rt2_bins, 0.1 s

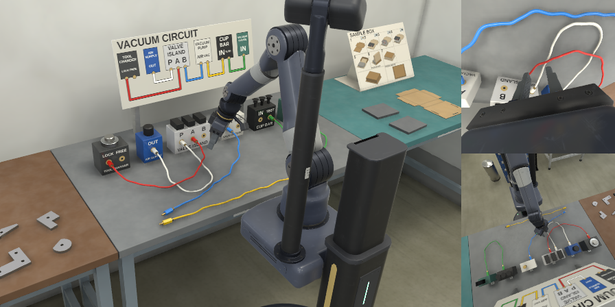R 500 60 967, 26 22 -94, -64 77 0, 34. Base. Camera -819 902 1867, 70 -49 -52, -56 -83 4

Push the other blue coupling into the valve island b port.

0 115 148 128 128 128 150 177 128 128 128
